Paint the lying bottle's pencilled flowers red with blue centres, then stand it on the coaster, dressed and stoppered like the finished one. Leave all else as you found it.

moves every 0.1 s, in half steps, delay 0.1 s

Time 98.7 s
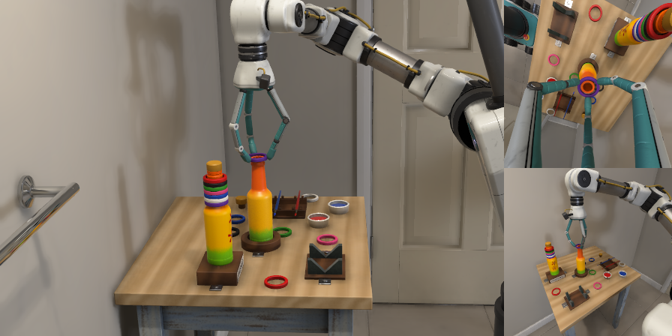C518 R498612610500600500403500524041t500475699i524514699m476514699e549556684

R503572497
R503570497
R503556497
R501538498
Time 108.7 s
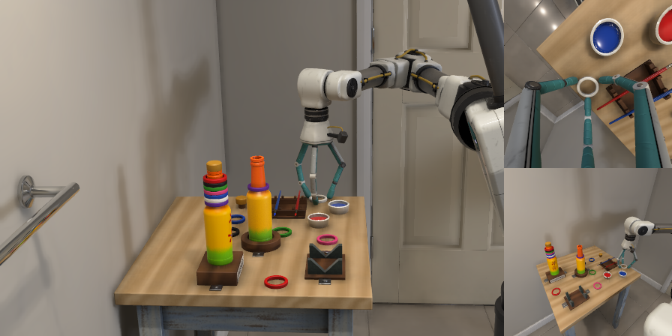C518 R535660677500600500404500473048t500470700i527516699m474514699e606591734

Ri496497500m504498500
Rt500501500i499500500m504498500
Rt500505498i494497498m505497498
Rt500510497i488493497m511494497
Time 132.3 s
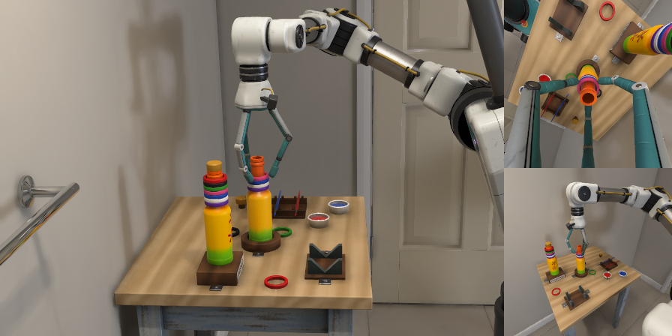C518 R498621610500600500400500507048t500471698i525515699m472517699e549556685

Rt500495500m498501500
Rt500498500i502501500
R503492497
R503480497
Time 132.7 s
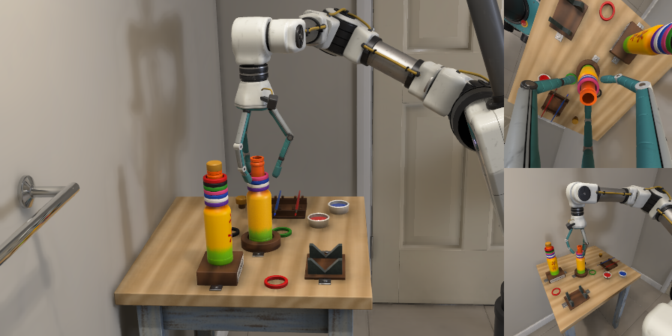C518 R498621610500600500400500507059t500464699i531518699m469518699e549556685

R503456497
R504426498
R527414508500492500500
R564418524500482500500
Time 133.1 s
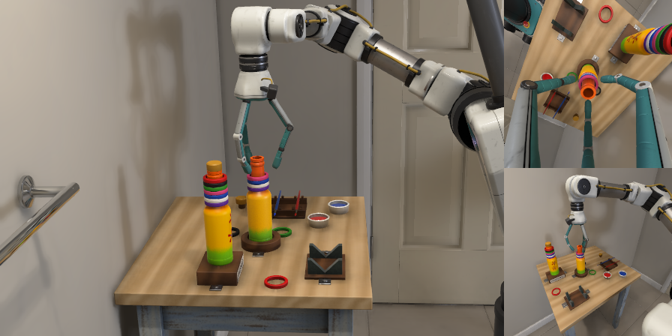C518 R498614610500600500400500507059t500464699i531518699m469518699e550554685

R590462537500468500500e549488559
R598524540500458500500e543520575
R580584533501454498500e524548569
R557626520501456498500e504572559
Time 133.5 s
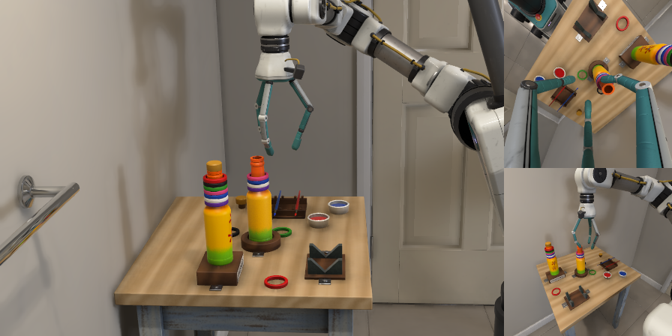C518 R511609615499600500400499490059t500464699i531518699m469518699e557551692

R535646512501458498500e492582546
R526652507501462498500e487584536
R522646506500466500500e488582529
R519634503500472500500
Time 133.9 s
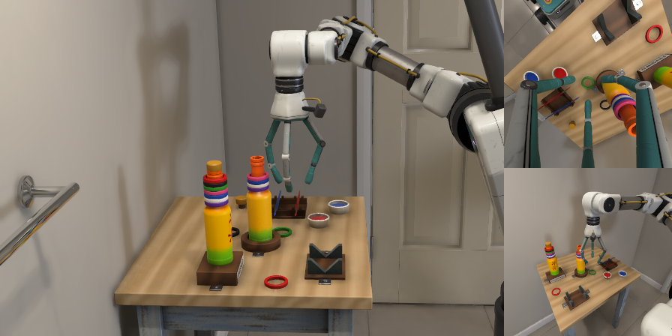C518 R517632618500600500405500468059t500464699i531518699m469518699e557563700

R514610502500480500500
R508580499500488500500
R504548498500494500500
R501524498
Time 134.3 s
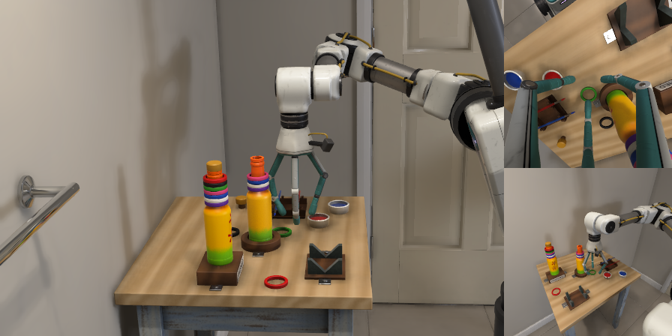C518 R518650619500600500409500458059t500464699i531518699m469518699e555573702

R501510498
hold
hold
hold
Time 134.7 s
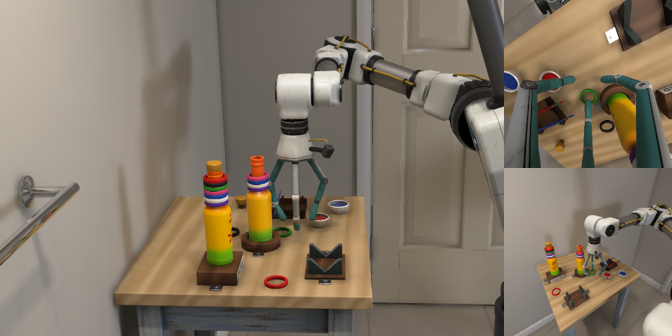C518 R518652619500600500410500457059t500464699i531518699m469518699e554575703

R501506498
R500516497
R500528497
R500538497
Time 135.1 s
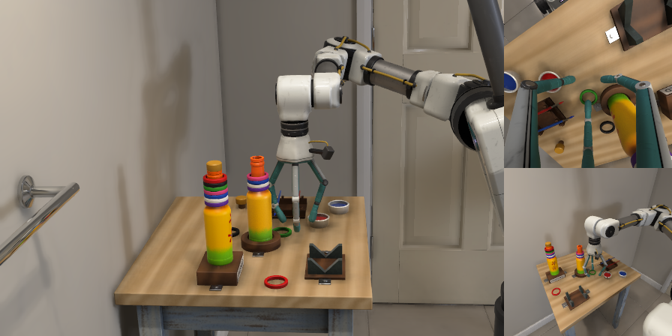C518 R518653619500600500410500457059t500464699i531518699m469518699e554576703

R501538498
R501530498
R507516498
R511508496
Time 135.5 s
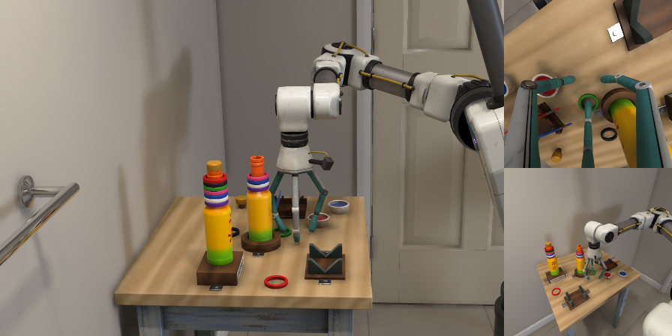C518 R518659619500600500410500457059t500464699i531518699m469518699e553579703

R520502496e505498504
R527500494
R527498494
R524498494
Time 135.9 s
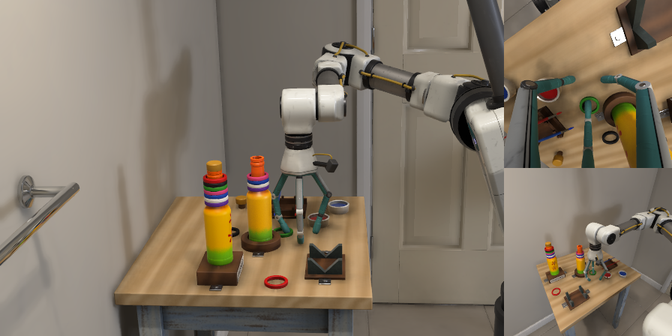C518 R521660618500600500410500457059t500464699i530518699m469518699e554579703

Ri502500500
R508498497i502500500
Ri502500501
hold
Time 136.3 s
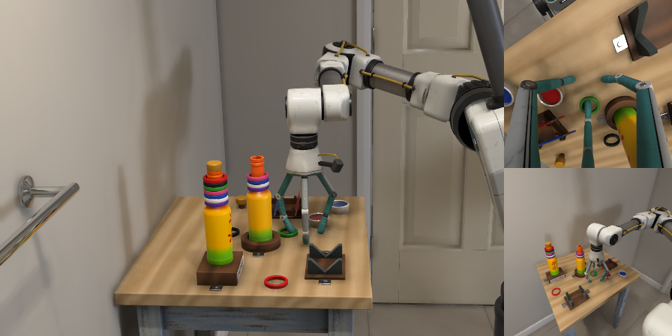C518 R523660618500600500410500457060t500464699i532518699m469518699e554579704

hold
R503490497
R500478500
R486460507
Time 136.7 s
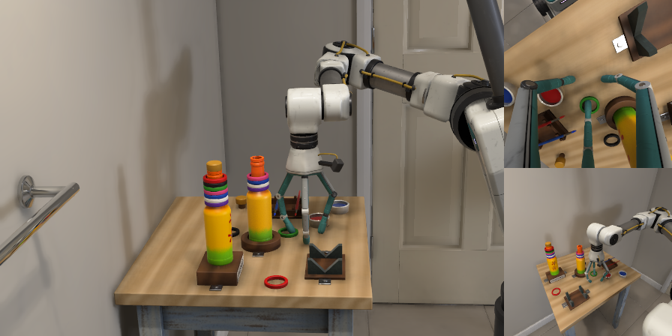C518 R523660618500600500410500457060t500464699i532518700m469518699e554579704

R470446516i499500499
R452446527
R444456531
R455480524
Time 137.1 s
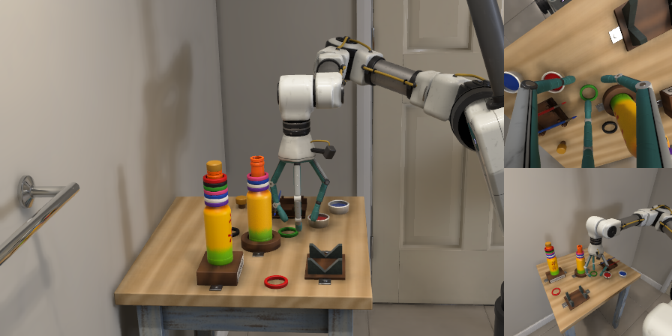C518 R518652621500600500410500457059t500464699i531518699m469518699e555576704

R471498515
R489508506
R496508502
hold
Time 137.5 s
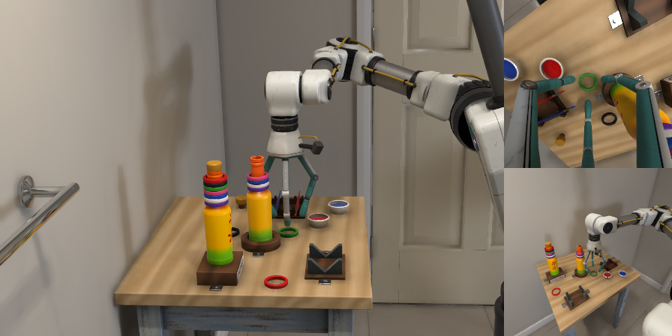C518 R513652624500600500410500457059t500464699i531518699m469518699e556576705

hold
hold
hold
R501506498t500501500i498499500m502499500
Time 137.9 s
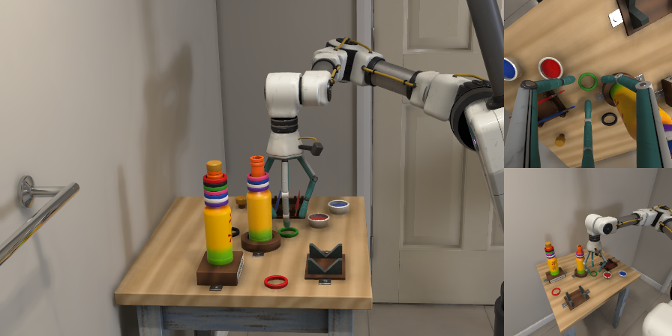C518 R513652624500600500410500457059t500464699i531518699m469518699e556577705

R501514498t500506499i493496499m507496499e500508503
R501528498t500501500i499499500m501499500e499510502
R501538498t500506499i494496499m506496499
R501538498t500498501i503501501m497501501
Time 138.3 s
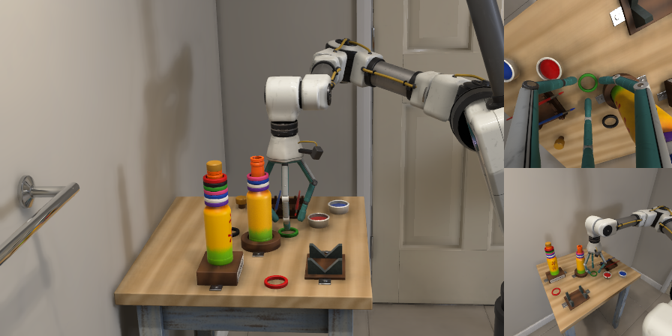C518 R513655624500600500410500457052t500467699i528516699m472516699e555577705

R503530497
R501518498
Ri501501500
hold
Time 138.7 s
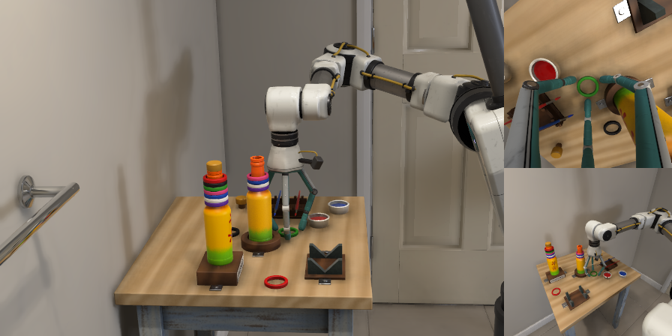C518 R513660624500600500410500457055t500466700i530517699m470517700e555580705

hold
Rm500501500
Rt500503500i498499500m502499500
Rt500505500i496498500m504498500
